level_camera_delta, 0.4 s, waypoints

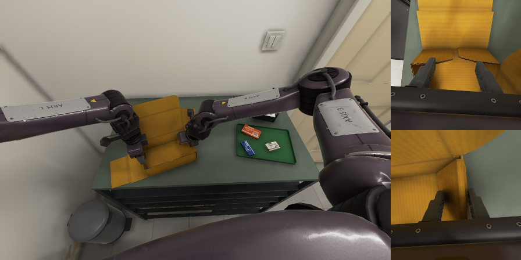R -42 615 417, -27 89 37, 92 13 36, 39. L -228 587 327, -1 100 1, -29 -1 96, 65. Base. Head -16 52. Camera 669, 0 79 61, 100 0 0

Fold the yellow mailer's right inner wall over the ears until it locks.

R510524506505500486462 L498514496499500500501 B500500500
